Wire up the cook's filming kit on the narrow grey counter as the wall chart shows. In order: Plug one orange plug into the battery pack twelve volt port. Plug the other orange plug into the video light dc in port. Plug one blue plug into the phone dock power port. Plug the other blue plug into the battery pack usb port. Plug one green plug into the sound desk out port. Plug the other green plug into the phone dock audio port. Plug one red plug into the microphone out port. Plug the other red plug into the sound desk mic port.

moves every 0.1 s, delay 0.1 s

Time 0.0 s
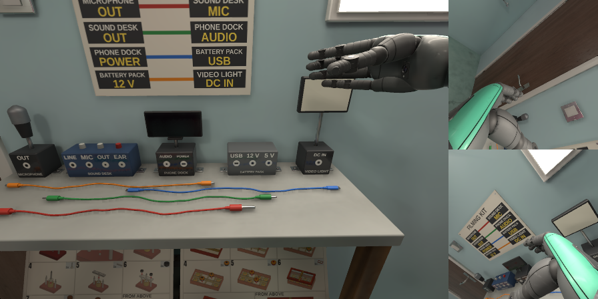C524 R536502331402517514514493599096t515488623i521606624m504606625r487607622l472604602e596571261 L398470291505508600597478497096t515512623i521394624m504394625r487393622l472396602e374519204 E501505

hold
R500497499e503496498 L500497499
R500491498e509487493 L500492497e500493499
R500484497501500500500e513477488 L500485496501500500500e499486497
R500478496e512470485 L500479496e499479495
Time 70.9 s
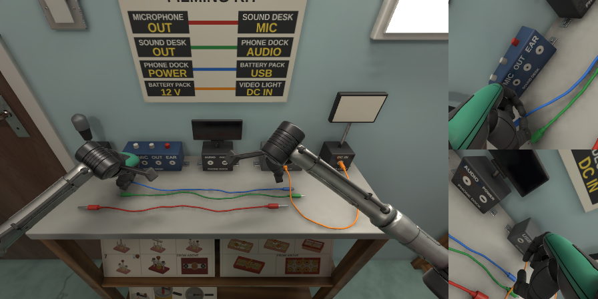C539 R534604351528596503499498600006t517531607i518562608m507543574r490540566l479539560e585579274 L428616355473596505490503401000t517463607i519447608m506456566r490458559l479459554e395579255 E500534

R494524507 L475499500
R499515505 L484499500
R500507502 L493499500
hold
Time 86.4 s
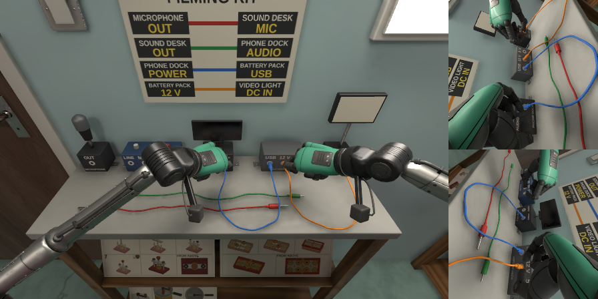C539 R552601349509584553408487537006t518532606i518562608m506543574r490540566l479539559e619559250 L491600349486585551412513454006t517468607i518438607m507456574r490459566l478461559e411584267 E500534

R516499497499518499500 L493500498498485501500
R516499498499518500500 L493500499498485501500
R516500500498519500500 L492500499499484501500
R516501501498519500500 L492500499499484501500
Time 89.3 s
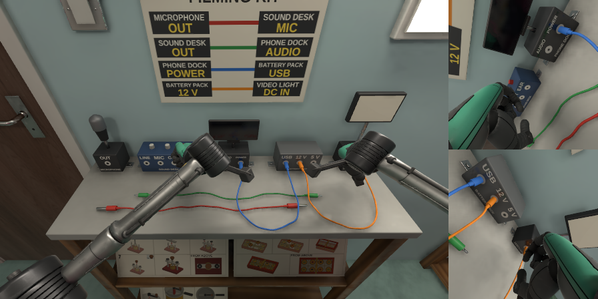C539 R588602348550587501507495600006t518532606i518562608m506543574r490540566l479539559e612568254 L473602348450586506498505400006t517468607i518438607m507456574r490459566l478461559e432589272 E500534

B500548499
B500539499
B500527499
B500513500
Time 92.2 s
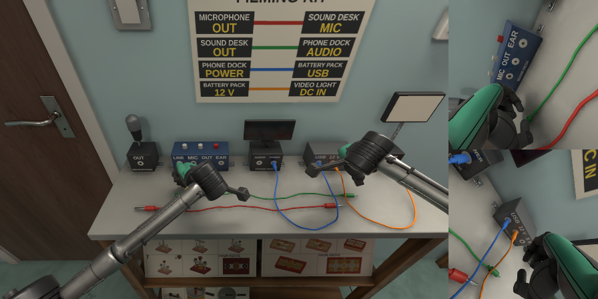C539 R588602348550587501507495600006t518532606i518562608m506543574r490540566l479539559e613568255 L472618347450587504501505400006t517468607i518438607m507456574r490459566l478461559e431593266 E500534

L500510500
L500506500
hold
hold
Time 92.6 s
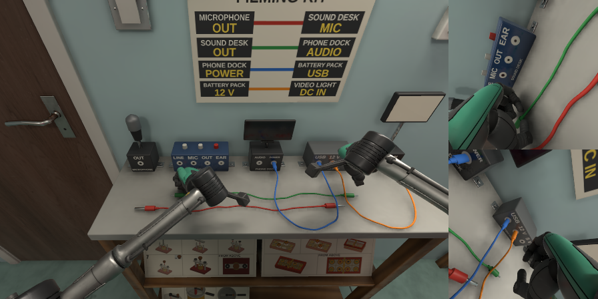C539 R588602348550587501507494600006t518532606i518562608m506543574r490540566l479539559e613568255 L472622347450586504501505400006t517468606i518438607m507456574r490459566l478461559e431594265 E500534

Lt501501500
hold
Lt501499500i500502500
Lt501496501i500504501
L501501500
Li501505500
Lt501498500i501505500
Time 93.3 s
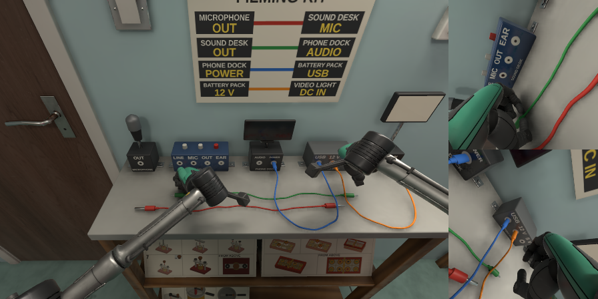C539 R588602348550587501507494600006t518532606i518562608m506543574r490540566l479539559e613568255 L472622347450587504501506400001t517465606i518441608m507456574r490459566l478461559e432594265 E500534

Li501505500
Lt500498500i500505500
Lt500498500i500505500
Lt500501500i500501500
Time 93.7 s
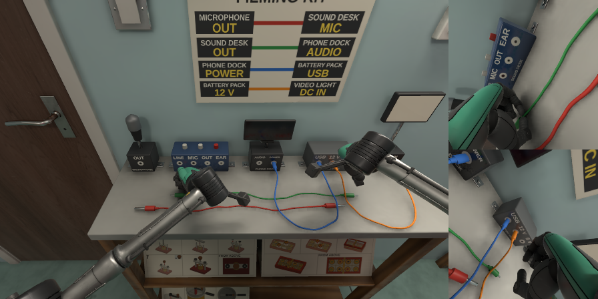C539 R588602348550587501507494600006t518532606i518562608m506543574r490540566l479539559e613568255 L472622347450587505501506400000t517463606i519445608m507456574r490459566l478461559e432594265 E500534

Lt501497498i501504498m500500499r500500499l501500499
Lt501494497i501506497m500500497r500500497l501500497
Li501507497
Lt501494497m500500497r500500497
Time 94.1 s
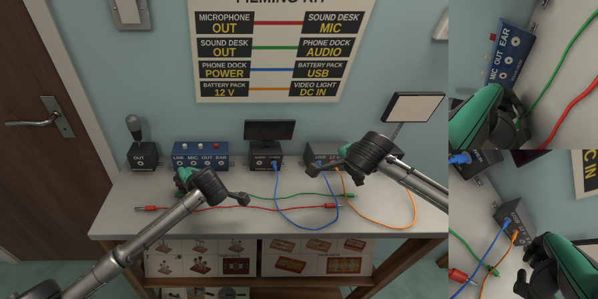C539 R588602348550587501507494600006t518532606i518562608m506543574r490540566l479539559e613568255 L472622347450587505501506400000t517463606i519446608m507456572r490460564l479461558e432594265 E500534

R499500500 L500501499m500500497r500500497l500500498
R492500500 L499495499m500500497l501500498
R483499500 L495488499m500500497r500500497l501499498
R473499500 L484484500i501506497m500500497l500499498
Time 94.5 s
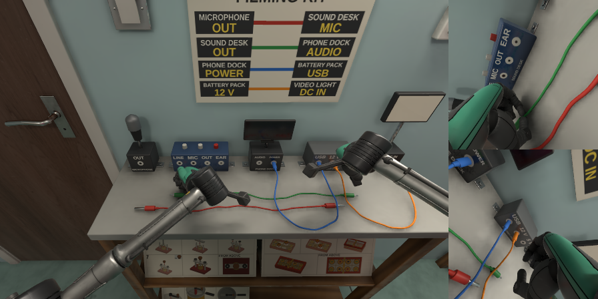C539 R585602348550587501507495600006t518532606i518562608m506543574r490540566l479539559e612569255 L472620347450587504501505400000t517463607i519447608m507456568r490460561l479461555e432594265 E500534

R466500501 L474487500t501496498i501504498m500500497r500499497l500500498
R462500501 L467492500i501503498m500499498r500499498l500499498e474496495
R462500500 L465496500r500498499l500499500
R462500500 L465499500m500500501r500499501
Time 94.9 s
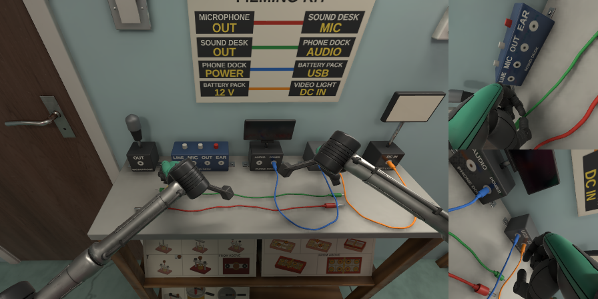C539 R571602348550587502507494600006t518532606i518562608m506543574r490540566l479539559e605573261 L461616347450587504501505400000t518463606i519447608m507456565r490459558l479459552e424592264 E500534

R462500501 L466500500l500500501
R462499501 L465499500
R463499500e476504517 L465499500
R462500500 L465499500
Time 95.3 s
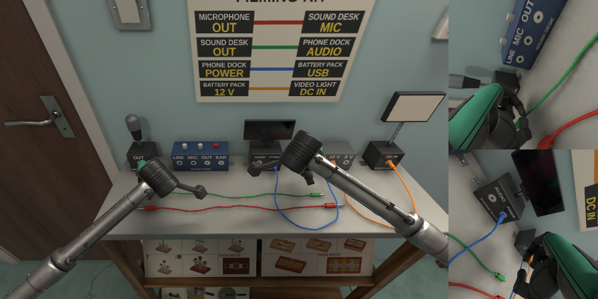C539 R555602349550587501507494600006t518532606i518562608m506543574r490540566l479539559e594578269 L446616347450586504501505400000t518463606i519447608m507456566r490458559l478459553e414591259 E500534

R462500500 L465500500
R463500500 L465500499
R463500501 L466499499
R463503501 L466498500e479488488
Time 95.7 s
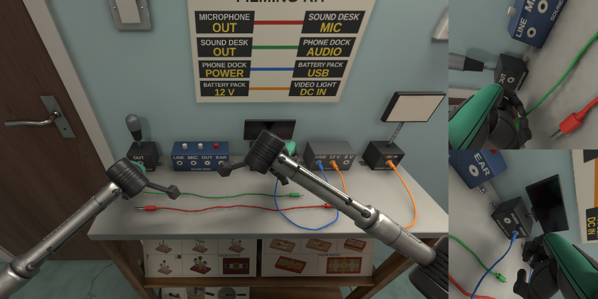C539 R539602349550586501507495600006t518532606i518562608m506543574r490540566l479539559e583579275 L431616347450587504501505400000t518463606i519447608m507456566r490458559l478459553e405588254 E500534

R465507500 L465499500e479487488
R475517500 L466500500
R486525500 L469500500
R494523500 L478499500
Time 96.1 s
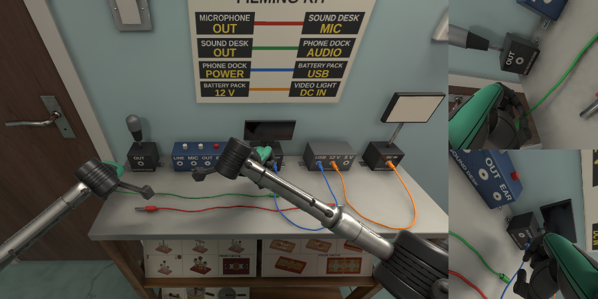C539 R526608349550586501507495600006t518532606i518562608m506543574r490540566l479539559e572581279 L416616347450587504501505400000t518463606i519446608m507456566r490458559l478459553e396584249 E500534

R499516500 L486499500
L493499500
R500502499
hold
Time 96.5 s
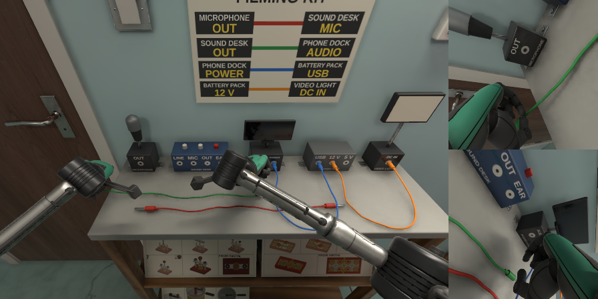C539 R525613349550586501507495600006t518532606i518562608m506543574r490540566l479539559e570583277 L410616347450587504501505400000t518463606i519446608m507456566r490458559l478459553e393581247 E500534

hold
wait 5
R501504498500498500500
R501508495500496500500
R501512494500495500500 L501499499
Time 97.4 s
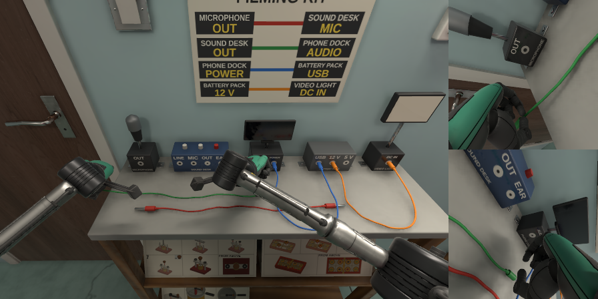C539 R525614349550587502505494600006t518532606i518562608m506543574r490540566l479539559e571583277 L410616347450586504501505400000t518463606i519446608m507456566r490458559l478459553e393581246 E500534

R500513495500495500500
R501514497e505502497
R501513499e503501499 L500500500
R500510500
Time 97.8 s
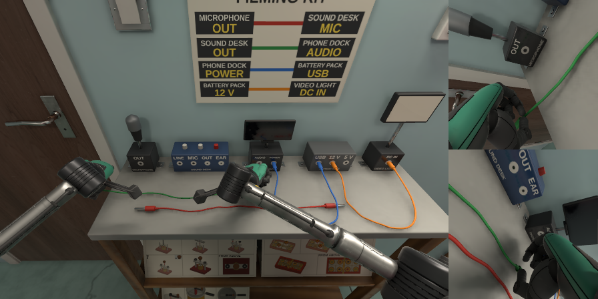C539 R525619347550586505499495600006t518532606i518562608m506543574r490540566l479539559e573585274 L411616347450586504501505400000t518463606i519446608m507456566r490458559l478459553e393581247 E500534

R499506500
hold
R500501499
hold
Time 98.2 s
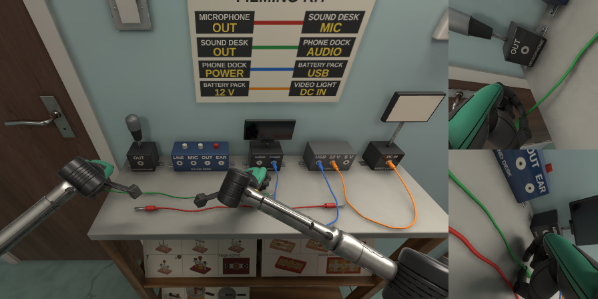C539 R525622347550586505499495600006t517532606i518562608m506543574r490540566l479539559e574585274 L411616347450586504501505400000t518463606i519446608m507456566r490458559l478459553e393581247 E500534

hold
R500501500t500502501i500497500
R499501500t501504501i501495500
hold
Rt501503500i501495500
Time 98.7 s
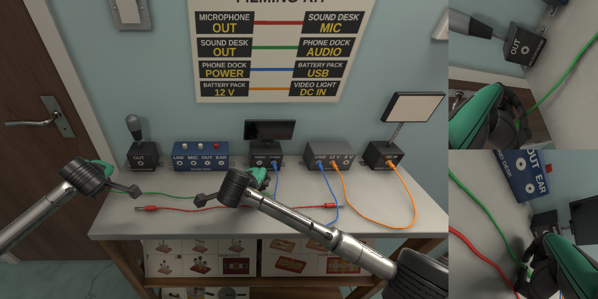C539 R525622347550587505499494600001t517535606i518559608m506543574r490540566l479539559e573585274 L411616347450586504501505400000t518463606i519446608m507456566r490458559l478459553e393581247 E500534

Ri500495500
Ri500495500
Rt500502500i500495500
Ri500501500
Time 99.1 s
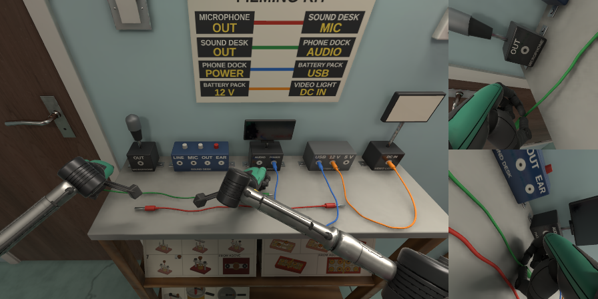C539 R525622347550587505499494600000t517537606i519555608m506543574r490540566l479539559e573585274 L411616347450586504501505400000t518463606i519446608m507456566r490458559l478459553e393581247 E500534

Rt500499499i500499499
Rt501502498i501496498m500500499r500500499l500500499
Rt501504497i501493497m500500497r500500497l500500497
Rt501506497i501493497l501500497
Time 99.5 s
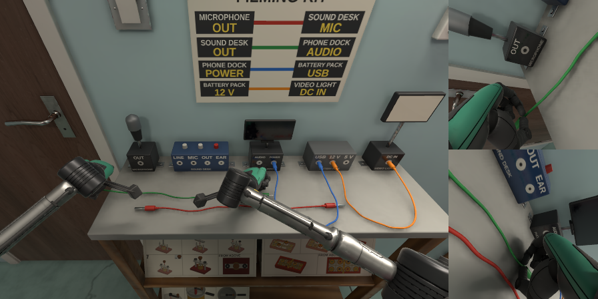C539 R525622347550587505499494600000t518537606i519555607m506543574r490540565l479539559e573585274 L411616347450586504501505400000t518463606i519446608m507456566r490458559l478459553e393581247 E500534

R501500499m500500497r500500497 L500499500500501500500
R501494499m500500497r500500497l501501498 L502496499500503500500
R501485498m500500497l501500498 L505491498500506500500
R501474497500497500500t500504498i501495498m500500497r500500497l500500498 L509483497501511500500
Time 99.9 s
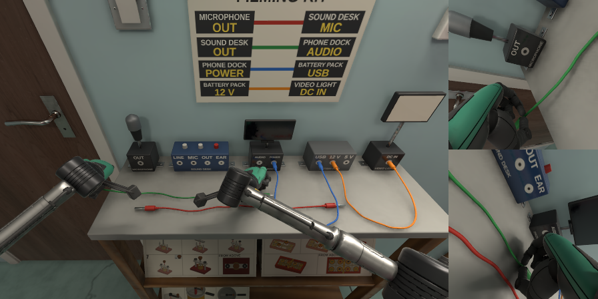C539 R525621346550586505499495600000t518537606i519554608m506543570r490540561l479540556e574585274 L411615347450586506498505400000t518463606i519446608m507456566r490458559l478459553e392581246 E500534

R501468496500493500500t500502499i501497499m500500497r500500497l500500498 L513477496501515500500
R501469496500489499500m500500497r499501498 L515473494500517501500
R501474496500485499500t500503499m500501498l500501499 L516472494500518501500
R501476497501483499500m500501500r499502500l500501500 L516472495500519500500i500504498
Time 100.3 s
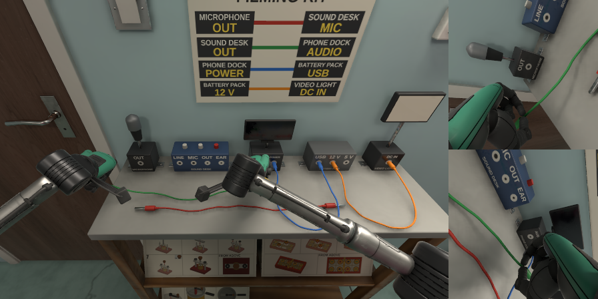C539 R525608345550586511487494599000t518536606i519554608m506544566r490540559l479540553e578582275 L417605345451586517476506403000t518463606i519446608m507456566r490458559l478459553e388576244 E500534

R501477496501482499500 L516472495500519500500t500496498
R501478496500482500500e523488497 L518473495501519500500t501495498i501505498m500500499r499500499l500500499
R501478496500482500500i500497498e522487497 L522475495501519500500i501506497m500499498r499499498
R501477496500482500500e521487496 L531477495500518500500t500494497l500499498
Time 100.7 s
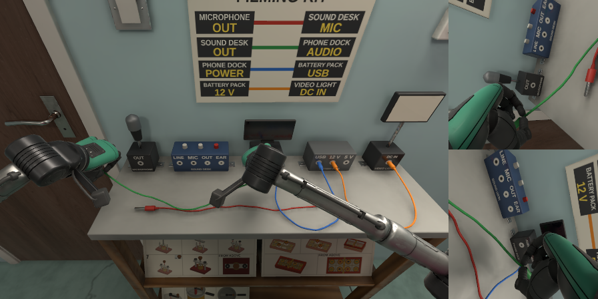C539 R525599344545586525461494592000t518537606i519554608m506544566r490542559l478541553e587578274 L425593344458585531449507414000t518463606i519447608m507456566r490458558l478459553e382569242 E500534

R501477496500482499500 L541480495500517500500t500493497i501507496m500499498r500499498
R503476495500483499500t500504498i500496498 L548485495500516500500t500495498i501505497
R504476495500483500500t500505498i501495498m500500499r500501499l500500499 L552490495500516500500t501496498i501504497
R505482497500482500500i501495497m500500498r500501498 L554491496500516500500t501497499i501503498m500501501r500500501l501501501
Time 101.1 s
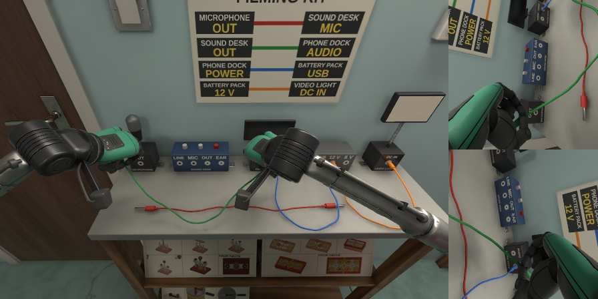C539 R526589343538585537438494578000t518537606i519553608m506544566r490542559l478541553e595573272 L443585342466585541430506429000t517463606i519447608m507455564r490457556l478458551e384569247 E500534

R506494500501482500500t500506497i501494497m500500497l500501498 L554492496501516500500m500501502r500501502
R505509506501482500500t501507497i501494496r500501498 L554492496501515500500l501501502
R504521511500482500500 L554493496500515500500m500500502r500501502
R502527513500482500500m500501499 L554496498500516500500
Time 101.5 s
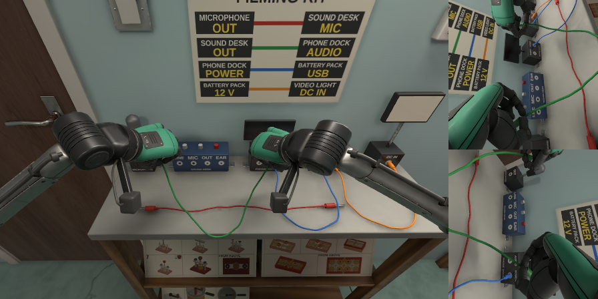C539 R527588344527584547419494559000t518537606i519553608m506544563r490543557l478542551e604569267 L467582340476584549415507448000t518463606i519447608m507456565r490458558l479459553e393574258 E500534

R502528513501482500500 L551503502500516500500
R502528514501482500500 L538519510501516500500i500504498
R502529513500482500500 L523536518501516500500t500496498r500500499
R501528513500482499500 L508546523500516499500t501495498i501505497m500500499r500499499l500500499
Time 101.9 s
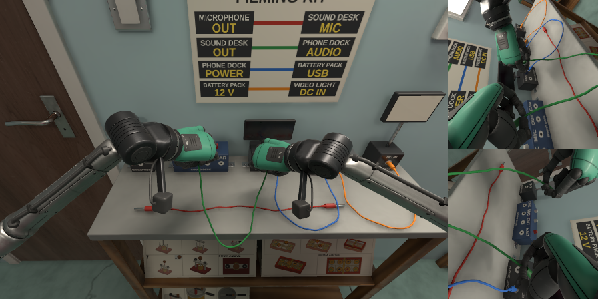C539 R527600350515584553407494535000t518537606i519553608m506545563r490543556l478542551e607568263 L486587343487583554405505469000t518463607i519447608m507456566r490459559l479459554e404578268 E500534

R501527513500482499500 L500549525500516499500m500500498r500499498l500499498
R501526513501483500500 L497549526501515499500t501494497i501506496m500500497r500499498
R502525513501484500500 L497545523501514500500t501493497i501507496r500499498
R502518509501488500500 L497534517501511500500
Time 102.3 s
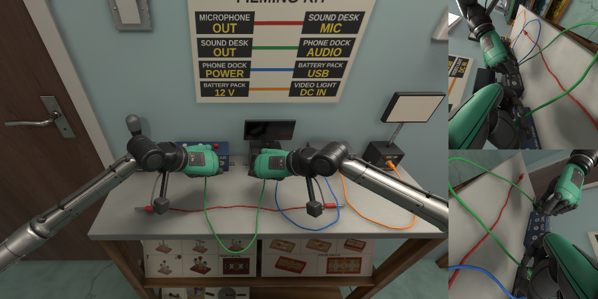C539 R528612356502583556401495511000t518537606i519553608m506545563r490543556l478542551e606568265 L489607353500583555401505491000t518462606i519447608m507456564r490457557l478458552e406580267 E500534

R500510506501492500500 L497522511501507499500m500499499l500500499
R500504502t500505497i501494497 L498510506t500494497i501506496
R499501500t500503498i501496498 Lt501496498i501504497
Rt500503499m500499502r500499501l501499501 Lt501497499i501504498m500501502r500501501l501500501
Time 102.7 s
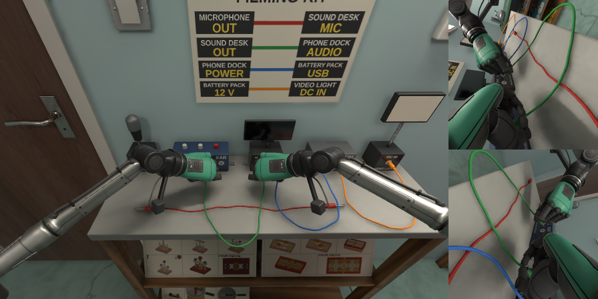C539 R528616358496583556400495501000t518537606i519553608m506545563r490543556l478542551e604569267 L488615358505583556400506500000t517462606i519447608m507455563r490457556l478458551e409580268 E500534

Rm500499503r500499502l501499502 Lm499501503r500501502l501501502
Ri500497498m500499503 Lt500497498
Rr500500502 Lm500500502r500500502l500501502
R499500501 L500501501
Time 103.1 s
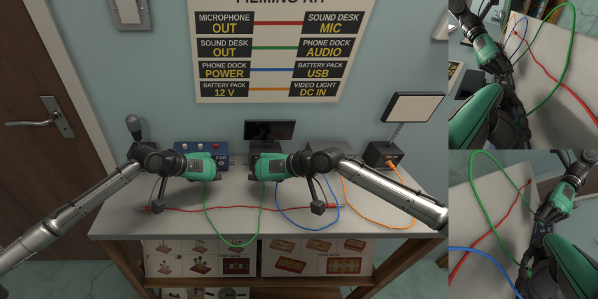C539 R528616358496583556400495501000t517537607i519553608m506544565r490542558l479541553e603569267 L488615358505583556400506500000t518463607i519447609m506456565r490458558l479459553e409580268 E500534

R498502504 L500503504
R497503506 L501504506
R497503507 L501504506
R498501505 L501503504
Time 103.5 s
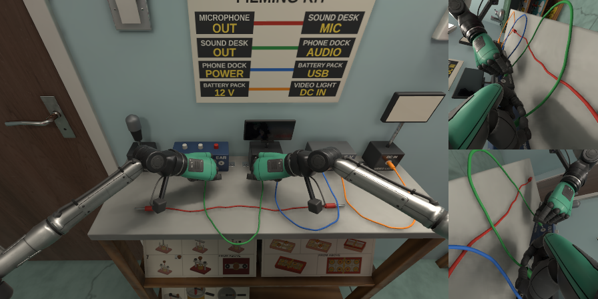C539 R527617360496583556400495501000t517537607i519553608m506544566r490542559l479541553e602570268 L488617360505583556400506500000t517463606i519447609m507456566r490458559l478460554e410581269 E500534

hold
hold
R500500499
hold
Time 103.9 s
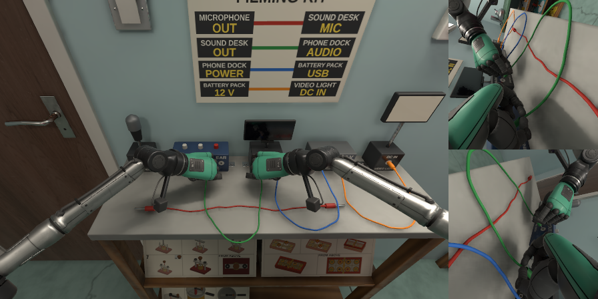C539 R526617361496583556400495501000t517537607i519553608m506544566r490542559l479541553e601570269 L488617360505583556400506500000t517463606i519447609m507456566r490458559l478460554e410581270 E500534

hold
R500499501 L499499501
R500498502 L499498503
R499498504 L499498504
R499499504 L500499504
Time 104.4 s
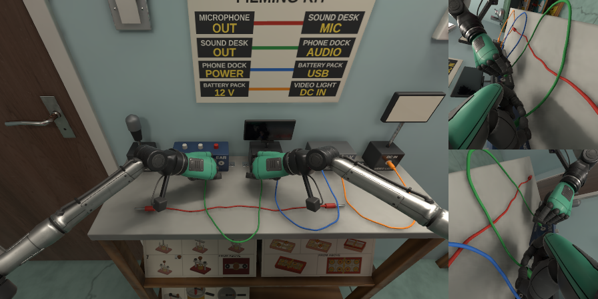C539 R526617361496583556400495501000t517537607i519553608m506544566r490542559l479541553e601570269 L488617361505583556400506500000t517463606i519447609m507456566r490458559l478460554e411581270 E500534

R500498502 L501497502
R501495500 L501494500
R501493500 L501492500
R501493500 L501492500
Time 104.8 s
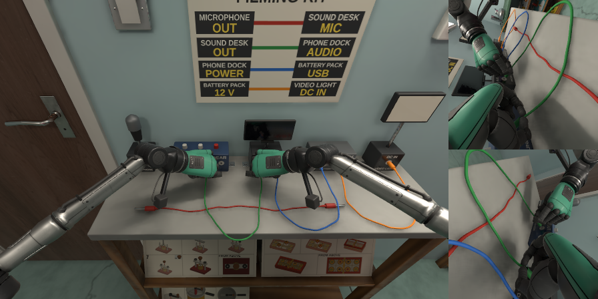C539 R526616362496583556400495501000t517537607i519553608m506544566r490542559l479541553e600570270 L488616362505583556400506500000t517463606i519447609m507456566r490458559l478460554e411580271 E500534

R500495501
R500498501 L500498501
hold
Ri501495498m500500501
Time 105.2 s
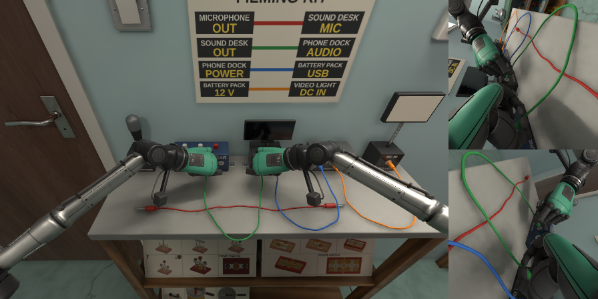C539 R526614362496583556400495501000t517537607i519554608m506544566r490542559l479541553e601569270 L488614362505583556400506500000t518464607i519447609m507456566r490458559l478460554e411580271 E500534

Rt500506497i501494497r500500499 Lt501494497i501506496
R500499503t501509495i502491495m500500499 L500499503t501491496i501508495m500500499r500500499l500499499
R500498506t501512494i502489493m500501498r500500498l500501499 L500498505t501488494i502510493m500500498r500500498
R501498507t501513493i502488492l500501498 L499498507t501487493i502512492r499499497l500499498
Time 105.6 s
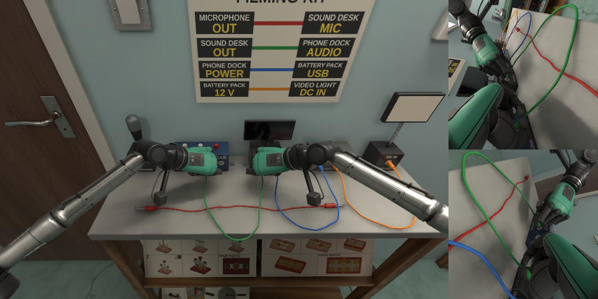C539 R526614363496583556400495501000t518537607i519554609m506544566r490542559l479541553e600569270 L488614362505583556400506500000t518464607i519447609m507456566r490458559l478460554e411580272 E500534

R501499508m500501498r500501498 L499499509t501486493i503512492m500499498
R500501509i501488492e497497506 L500501509
R501500510500500500500 L499500509r500500499
R502500511 L498500511
